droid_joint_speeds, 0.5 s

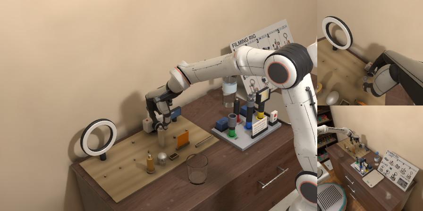R joints -6 18 101 -16 29 5, 717 80 931, 0 0 -100, 100 1 0, 25, tips 21 34 177, 21 99 178, 9 62 105, -14 57 94, -31 56 85. Torso joints 442. Base. Camera -320 829 1862, 67 -49 -55, -62 -78 -7

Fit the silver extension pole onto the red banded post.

[0.01, 0.02, 0.04, 0.07, -0.09, -0.03, 0.90, 0.002, 0.021, -0.004, 0.002, -0.019, -0.004, 0.000, -0.001, -0.005, 0.000, -0.001, -0.005, 0.001, 0.001, -0.002, 0.000, 0.000, 0.000, 0.000]
